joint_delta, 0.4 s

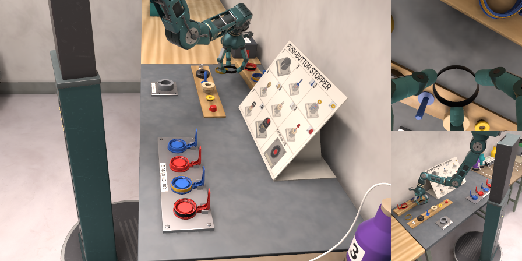R joints -19 21 80 33 -78 123, 493 203 887, 1 0 -100, -24 -97 0, 52, tips 0 -36 151, 30 17 151, -29 17 151. Torso joints 774. Base. Camera -190 -1035 1486, 34 77 -54, 93 -37 5

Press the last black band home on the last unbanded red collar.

R563393698463455623485t500519494i476486489m524486489 B500500500
